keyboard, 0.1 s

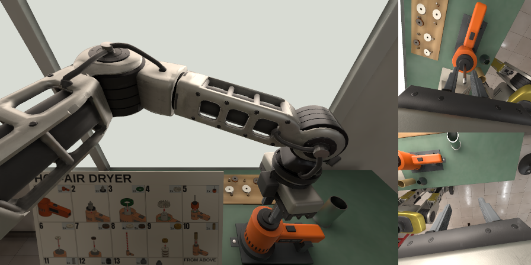R 422 230 47, -1 100 0, 99 1 14, 63. L 156 343 176, 0 100 0, 8 0 -100, 28. Base. Head 9 37. Camera 1358, 0 61 80, 100 0 0

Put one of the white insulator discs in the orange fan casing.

R> a10 f13 w18 q3 x4 L> a16 r16 s2
